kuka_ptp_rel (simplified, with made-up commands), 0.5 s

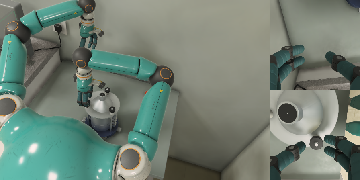R joints 130 31 -63 111 111 -100 -76, 311 56 215, 2 -4 -100, -99 -13 -2, 33, tips 0 -26 145, 12 24 147, -12 24 146. L joints 129 61 -76 78 -73 105 -137, 561 186 264, 0 0 -100, -100 9 0, 37, tips 0 28 146, 12 -27 146, -12 -26 146. Torso joints 394. Base. Camera -238 -270 999, 65 15 -74, 35 -93 12

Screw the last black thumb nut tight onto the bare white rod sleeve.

R: PTP_REL {A1 -1.48, A2 -0.79, A3 0.89, A4 0.42, A5 -1.29, A6 -0.74, A7 -57.70}
L: PTP_REL {A1 -0.13, A2 -0.06, A3 -0.04, A4 -0.07, A5 -0.03, A6 -0.08, A7 -0.06}
L: GRIP(37.2)
